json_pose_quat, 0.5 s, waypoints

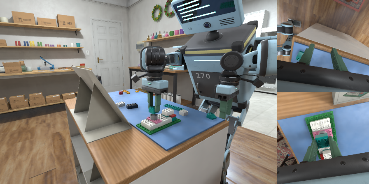R 623 11 94, 0 -1 -100, -3 -100 1, 30. L 419 212 74, -1 1 -100, 100 5 -1, 46. Base. Camera 1013 414 304, -59 -77 -24, -79 61 -2
{"right": {"position": [0.623, 0.011, 0.094], "rotation": [0.006, 1.000, -0.013, 0.001], "gripper": 0.030}, "left": {"position": [0.419, 0.212, 0.074], "rotation": [0.005, -0.690, -0.724, 0.001], "gripper": 0.046}, "base": [0.000, 0.000, 0.000]}

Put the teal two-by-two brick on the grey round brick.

{"right": {"position": [0.621, 0.010, 0.087], "rotation": [0.003, 1.000, -0.018, 0.004], "gripper": 0.000}}
